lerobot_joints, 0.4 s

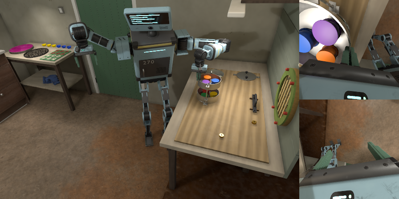R joints 23 122 17 95 124 -102 13, 379 -484 428, 0 0 -100, 0 -100 0, 110. L joints 105 73 -78 135 -88 96 -147, 342 307 174, -4 2 -100, -50 -87 0, 3. Torso joints 436. Base. Camera 1635 -206 973, -81 7 -58, 14 99 -7
{"right_j1.pos": 23.2, "right_j2.pos": 122.2, "right_j3.pos": 17.3, "right_j4.pos": 94.5, "right_j5.pos": 124.3, "right_j6.pos": -101.9, "right_j7.pos": 13.3, "right_grip.pos": 100, "left_j1.pos": 104.7, "left_j2.pos": 72.7, "left_j3.pos": -77.9, "left_j4.pos": 135.5, "left_j5.pos": -87.8, "left_j6.pos": 96.5, "left_j7.pos": -147.3, "left_grip.pos": 3, "t1.pos": 435.9, "forward.pos": 0.0, "left.pos": 0.0, "turn_left.pos": 0.0}

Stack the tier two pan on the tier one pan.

{"right_j1.pos": 23.3, "right_j2.pos": 122.2, "right_j3.pos": 17.3, "right_j4.pos": 94.5, "right_j5.pos": 124.3, "right_j6.pos": -101.9, "right_j7.pos": 13.3, "right_grip.pos": 100, "left_j1.pos": 98.3, "left_j2.pos": 72.5, "left_j3.pos": -81.2, "left_j4.pos": 135.3, "left_j5.pos": -96.4, "left_j6.pos": 91.6, "left_j7.pos": -147.4, "left_grip.pos": 0, "t1.pos": 436.0, "forward.pos": 0.0, "left.pos": 0.0, "turn_left.pos": 0.0}
